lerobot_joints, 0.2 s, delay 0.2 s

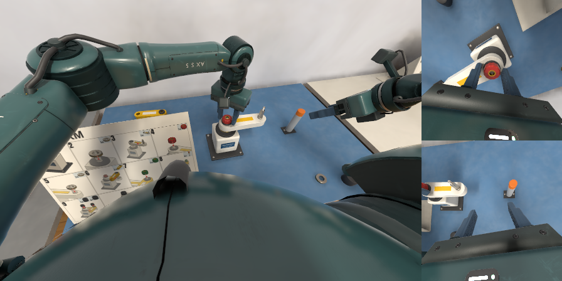R joints 51 122 -59 136 -85 38 9, 341 -410 237, 57 11 -81, 20 -98 1, 69. L joints 94 -12 -97 66 -83 84 -146, 435 -143 170, 1 0 -100, 68 73 1, 44. Torso joints 370. Base. Head -12 54. Camera 101 -15 527, 57 -12 -81, -20 -98 0
{"right_j1.pos": 51.3, "right_j2.pos": 121.9, "right_j3.pos": -59.4, "right_j4.pos": 135.6, "right_j5.pos": -84.8, "right_j6.pos": 38.4, "right_j7.pos": 9.4, "right_grip.pos": 63, "left_j1.pos": 94.3, "left_j2.pos": -12.2, "left_j3.pos": -97.1, "left_j4.pos": 65.8, "left_j5.pos": -83.5, "left_j6.pos": 84.4, "left_j7.pos": -145.8, "left_grip.pos": 40, "t1.pos": 369.6, "forward.pos": 0.0, "left.pos": 0.0, "turn_left.pos": 0.0, "pan.pos": -11.6, "tilt.pos": 54.3}

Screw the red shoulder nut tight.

{"right_j1.pos": 51.2, "right_j2.pos": 121.8, "right_j3.pos": -59.5, "right_j4.pos": 135.6, "right_j5.pos": -85.0, "right_j6.pos": 38.3, "right_j7.pos": 9.5, "right_grip.pos": 63, "left_j1.pos": 95.4, "left_j2.pos": -12.5, "left_j3.pos": -98.8, "left_j4.pos": 65.4, "left_j5.pos": -81.4, "left_j6.pos": 83.4, "left_j7.pos": -96.8, "left_grip.pos": 40, "t1.pos": 370.4, "forward.pos": 0.0, "left.pos": 0.0, "turn_left.pos": 0.0, "pan.pos": -11.6, "tilt.pos": 54.3}
